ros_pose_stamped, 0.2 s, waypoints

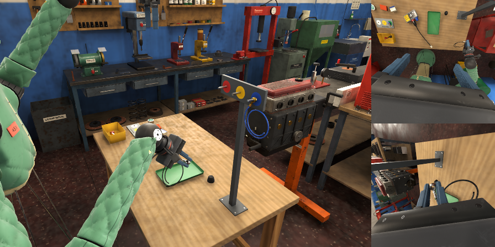R 762 -351 326, 68 11 -72, -65 -36 -67, 16. L 729 -41 788, 0 0 -100, 0 -100 0, 110. Camera 489 -1062 865, 32 84 -44, 94 -35 0
right_pose: {position: {x: 0.7615, y: -0.3510, z: 0.3257}, orientation: {x: -0.778, y: 0.507, z: -0.273, w: 0.252}}
right_gripper: {position: 0.0161}
left_pose: {position: {x: 0.7287, y: -0.0408, z: 0.7879}, orientation: {x: -1.000, y: 0.000, z: 0.001, w: 0.001}}
left_gripper: {position: 0.1100}

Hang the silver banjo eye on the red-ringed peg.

right_pose: {position: {x: 0.7750, y: -0.3361, z: 0.3782}, orientation: {x: -0.782, y: 0.426, z: -0.357, w: 0.282}}
right_gripper: {position: 0.0001}
left_pose: {position: {x: 0.7290, y: -0.0412, z: 0.7879}, orientation: {x: -1.000, y: 0.000, z: 0.000, w: 0.000}}
